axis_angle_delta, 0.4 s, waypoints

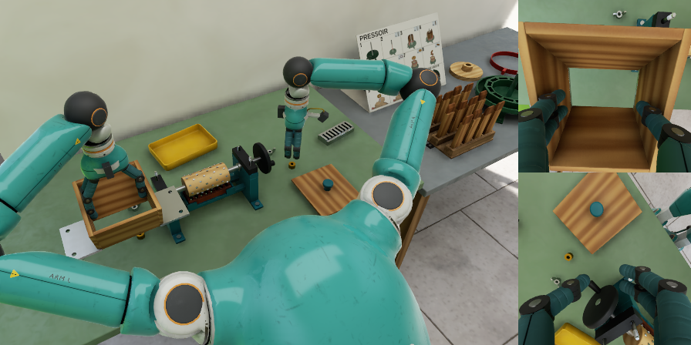R 424 -224 176, 0 -1 -100, -78 63 0, 37, tips 0 -28 145, 12 27 146, -12 27 146. L 397 252 254, 0 0 -100, -3 -100 0, 93, tips 0 52 150, 12 -60 150, -12 -58 150. Base. Camera -280 277 921, 62 -35 -70, -49 -87 -1

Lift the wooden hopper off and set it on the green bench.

right position: 2.4 4.0 1.7; rotation: 0.00 0.01 -1.00 17.0; gripper: 3.8; thumb: 0.0 0.0 0.0; index: 0.0 0.0 0.0; middle: 0.0 0.0 0.0
left position: -2.5 6.2 -4.9; rotation: 0.77 0.61 0.19 0.4; gripper: 12.6; thumb: 0.0 2.2 -0.5; index: 0.0 -1.7 -0.6; middle: 0.0 -1.7 -0.5
base: 0.0 0.0 0.0
